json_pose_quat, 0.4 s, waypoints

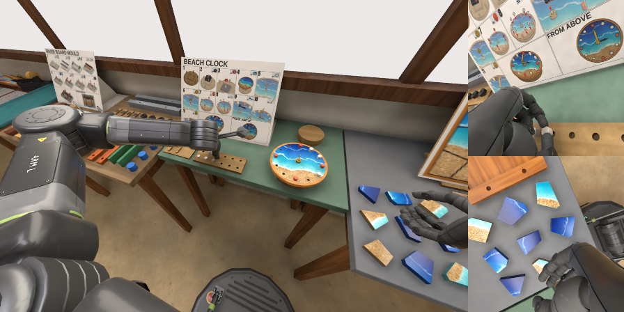R 435 -270 899, 71 34 -61, -55 -26 -79, 20, tips 15 30 125, 21 65 125, 4 65 125, -13 65 121, -27 67 109. L 502 272 805, 4 2 -100, -85 -52 -4, 2, tips 18 -35 106, 19 -58 108, 7 -45 65, -10 -42 57, -22 -41 52. Base. Camera 158 32 1254, 59 29 -75, 37 -93 -7
{"right": {"position": [0.435, -0.270, 0.899], "rotation": [0.373, -0.760, 0.479, -0.233], "gripper": 0.020, "thumb": [0.015, 0.030, 0.125], "index": [0.021, 0.065, 0.125], "middle": [0.004, 0.065, 0.125], "ring": [-0.013, 0.065, 0.121], "little": [-0.027, 0.067, 0.109]}, "left": {"position": [0.502, 0.272, 0.805], "rotation": [0.019, -0.872, 0.489, -0.010], "gripper": 0.002, "thumb": [0.018, -0.035, 0.106], "index": [0.019, -0.058, 0.108], "middle": [0.007, -0.045, 0.065], "ring": [-0.010, -0.042, 0.057], "little": [-0.022, -0.041, 0.052]}, "base": [0.000, 0.000, 0.000]}

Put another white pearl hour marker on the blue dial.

{"right": {"position": [0.436, -0.271, 0.899], "gripper": 0.021, "thumb": [0.015, 0.029, 0.125], "middle": [0.005, 0.065, 0.125]}, "left": {"position": [0.491, 0.136, 0.853], "rotation": [0.020, -0.874, 0.485, -0.012], "gripper": 0.000, "thumb": [0.018, -0.038, 0.104], "index": [0.019, -0.055, 0.106], "ring": [-0.010, -0.043, 0.057], "little": [-0.021, -0.041, 0.052]}}
